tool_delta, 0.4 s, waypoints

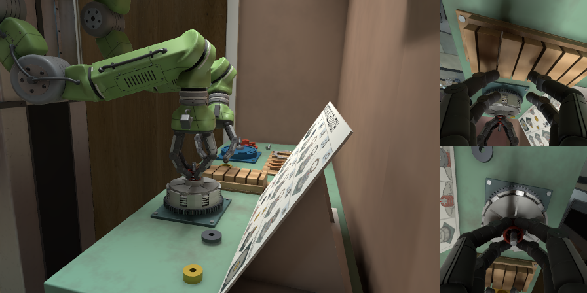R -53 213 665, 2 100 0, -100 2 8, 3, tips 19 -10 145, 18 9 145, -18 10 145, -18 -10 145. L -7 224 833, -3 90 -44, 100 0 -7, 41, tips 19 28 147, 18 -29 146, -18 -28 146, -18 28 146. Base. Camera 306, 1 23 97, 100 -2 0

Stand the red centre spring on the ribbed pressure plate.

R500500500499500501518t500489501i500511501m500510501r500490501 L500500499499501499499t500501500i500501500m500499500r500501500 B500500500
